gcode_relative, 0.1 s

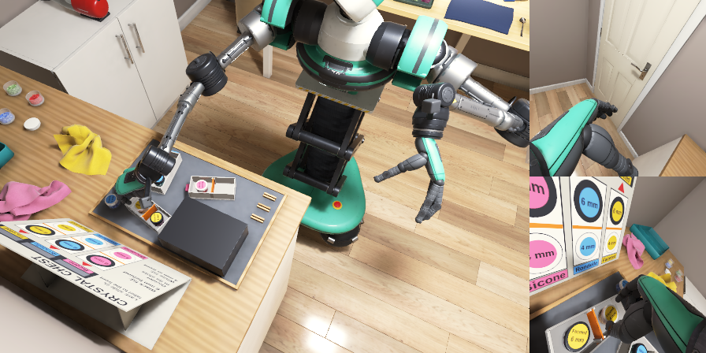R 691 -351 60, -1 -2 -100, 42 -91 1, 23, tips 15 21 124, 15 73 126, 6 43 73, -10 40 65, -22 39 59. L 499 280 294, 66 -37 -65, -36 -92 17, 96, tips 15 12 123, 21 -106 124, 4 -106 125, -13 -107 122, -28 -104 102. Base. Camera 960 190 976, -47 -24 -85, -45 89 0

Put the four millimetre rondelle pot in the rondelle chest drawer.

T1 G91 G1 X3.3 Y-12.7 Z5.8 A0.1 B0.2 C3.1 S26.3
T1 M100 (thumb) 0.0 -1.0 0.0
T1 M100 (index) 0.0 1.1 0.0
